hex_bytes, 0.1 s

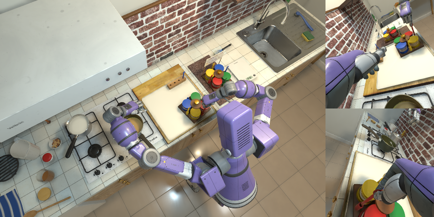R 299 1223 542, -5 100 -1, -98 -5 -17, 0, tips 15 40 124, 17 54 125, 6 45 63, -10 43 56. L -158 1112 446, 8 100 5, -64 9 -77, 0, tips 65 -95 80, 23 -80 105, 5 -84 111, -13 -79 106. Base. Camera 1411, 1 92 40, 100 -1 0

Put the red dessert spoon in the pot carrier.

800800811800800800FF7800800800800800800800800800800800800800800800800800800FFF800800800800800800800800800800800800800800800
